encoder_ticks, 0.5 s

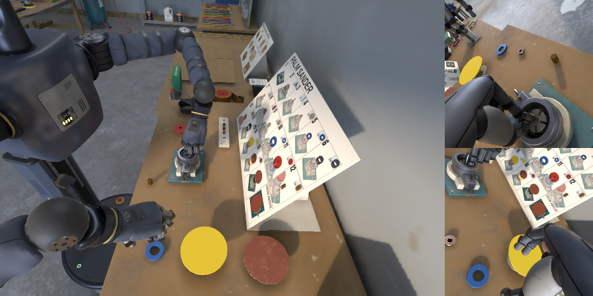R joints 71 76 -66 124 91 -60 -3, 443 -239 152, 0 0 -100, 64 77 0, 60, tips 15 9 124, 24 84 126, 6 84 125, -10 40 66, -22 39 59. L joints 89 49 -100 112 109 -50 -41, 434 96 76, -1 0 -100, 7 100 0, 0, tips 15 -37 124, 17 -52 126, 7 -45 62, -10 -43 56, -22 -42 51. Torso joints 684. Base. Camera 624 -430 656, -10 70 -70, 98 20 6
2855,2915,1294,3464,3088,1366,2012,60,15,9,124,24,84,126,6,84,125,-10,40,66,-22,39,59,3060,2606,907,3318,3291,1479,1578,0,15,-37,124,17,-52,126,7,-45,62,-10,-43,56,-22,-42,51,684,0,0,2048

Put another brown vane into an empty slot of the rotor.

2855,2915,1294,3463,3088,1366,2011,60,15,9,124,24,85,126,6,85,125,-10,40,66,-21,39,58,3060,2605,907,3317,3291,1479,1578,6,16,-32,124,16,-62,126,7,-43,69,-10,-41,60,-22,-41,54,684,0,0,2048
